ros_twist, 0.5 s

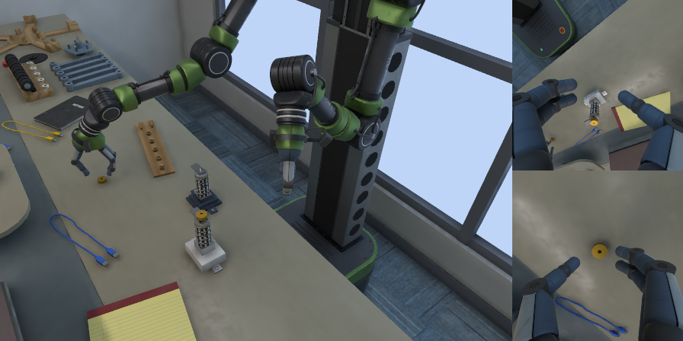R 719 -265 50, 0 0 -100, -91 42 0, 51, tips 0 -35 145, 12 33 147, -12 34 147. L 443 301 262, 0 0 -100, 64 77 0, 55, tips 0 37 134, 12 -35 135, -12 -36 135. Base. Camera 904 810 848, -46 -62 -63, -81 59 1

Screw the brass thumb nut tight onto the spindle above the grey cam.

right_twist: {linear: {x: -0.003, y: 0.000, z: -0.033}, angular: {x: 0.00, y: 0.00, z: -0.07}}
right_gripper: {position: 0.041}
right_thumb: {thumb_x: 0.000, thumb_y: 0.009, thumb_z: 0.000}
right_index: {index_x: 0.000, index_y: -0.008, index_z: 0.001}
right_middle: {middle_x: 0.000, middle_y: -0.008, middle_z: 0.001}
left_twist: {linear: {x: 0.000, y: 0.001, z: 0.000}, angular: {x: 0.00, y: 0.00, z: 0.00}}
left_gripper: {position: 0.055}
left_thumb: {thumb_x: 0.000, thumb_y: 0.000, thumb_z: 0.000}
left_index: {index_x: 0.000, index_y: 0.000, index_z: 0.000}
left_middle: {middle_x: 0.000, middle_y: 0.000, middle_z: 0.000}
cmd_vel: {linear: {x: 0.000, y: 0.000}, angular: {z: 0.000}}
